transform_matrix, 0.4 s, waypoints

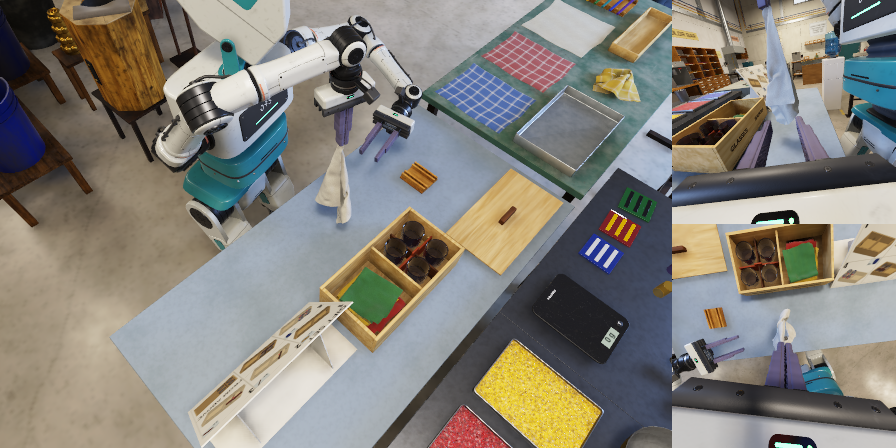R 392 -12 409, 1 0 -100, -48 -88 0, 1. L 389 182 173, -3 -98 -17, -100 4 0, 44. Base. Camera 757 -686 1211, -26 48 -84, 85 53 4
right matrix: 0.877 -0.481 0.006 0.392 -0.481 -0.877 0.002 -0.012 0.004 -0.005 -1.000 0.409; gripper: 0.001
left matrix: -0.009 -0.999 -0.034 0.389 -0.174 0.035 -0.984 0.182 0.985 -0.003 -0.174 0.173; gripper: 0.044
base: 0.000 0.000 0.000

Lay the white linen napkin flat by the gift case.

right matrix: 0.553 -0.833 0.003 0.394 -0.833 -0.553 0.007 -0.013 -0.004 -0.006 -1.000 0.409
left matrix: 0.008 -0.999 0.052 0.381 -0.175 -0.053 -0.983 0.181 0.985 -0.002 -0.175 0.170
